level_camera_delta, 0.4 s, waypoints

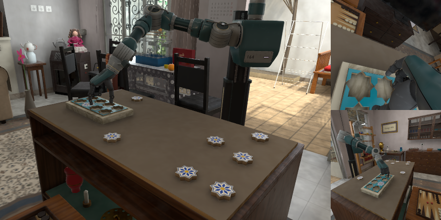R -263 330 1021, -1 100 0, -91 0 -42, 45, tips 15 6 124, 15 88 125, 7 44 74, -10 41 64, -22 40 58. Base. Camera 1229, 1 33 94, 100 -3 0

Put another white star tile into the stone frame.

R625501414500500500500t500501500i500500500m500500501r500500502l501499501 B500500500
